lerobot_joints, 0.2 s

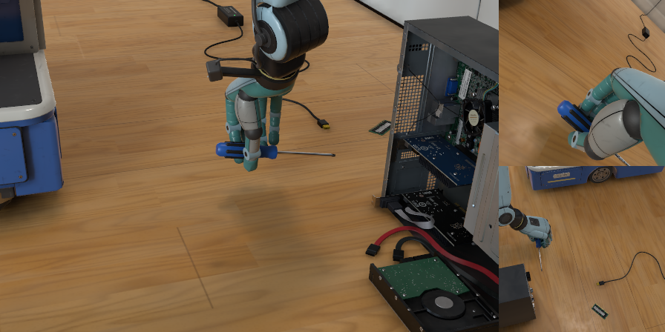R joints -67 89 23 53 50 41 -159, 380 550 77, 6 2 -100, -100 -1 -6, 11, tips 18 41 148, 25 70 149, 5 70 149, -14 71 145, -32 74 130. Camera 1283 237 573, -83 29 -47, 32 95 3
{"j1.pos": -67.2, "j2.pos": 88.5, "j3.pos": 22.5, "j4.pos": 53.4, "j5.pos": 50.4, "j6.pos": 41.4, "j7.pos": -159.4, "grip.pos": 10, "thumb_x.pos": 18.3, "thumb_y.pos": 41.4, "thumb_z.pos": 148.2, "index_x.pos": 25.3, "index_y.pos": 70.0, "index_z.pos": 149.2, "middle_x.pos": 5.1, "middle_y.pos": 70.3, "middle_z.pos": 149.1, "ring_x.pos": -14.3, "ring_y.pos": 71.2, "ring_z.pos": 144.7, "little_x.pos": -32.5, "little_y.pos": 73.6, "little_z.pos": 129.7}

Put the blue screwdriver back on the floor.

{"j1.pos": -65.8, "j2.pos": 90.9, "j3.pos": 21.5, "j4.pos": 51.1, "j5.pos": 50.8, "j6.pos": 46.3, "j7.pos": -160.4, "grip.pos": 8, "thumb_x.pos": 18.4, "thumb_y.pos": 42.2, "thumb_z.pos": 148.2, "index_x.pos": 25.2, "index_y.pos": 69.2, "index_z.pos": 148.9, "middle_x.pos": 5.1, "middle_y.pos": 69.9, "middle_z.pos": 149.0, "ring_x.pos": -14.3, "ring_y.pos": 71.1, "ring_z.pos": 144.7, "little_x.pos": -32.2, "little_y.pos": 72.8, "little_z.pos": 129.6}
